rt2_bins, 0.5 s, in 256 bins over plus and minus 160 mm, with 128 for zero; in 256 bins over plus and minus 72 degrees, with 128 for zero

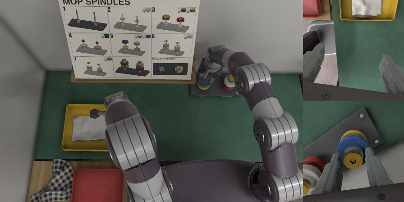R 547 -103 119, -1 -1 -100, 47 88 -1, 39. L 307 266 309, -1 0 -100, 96 -27 -1, 93. Base. Camera 55 184 1287, 32 -2 -95, -8 -100 -1

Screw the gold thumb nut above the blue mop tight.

0 127 128 128 128 128 218 148 128 128 128 128 128 128 4 128 128 128
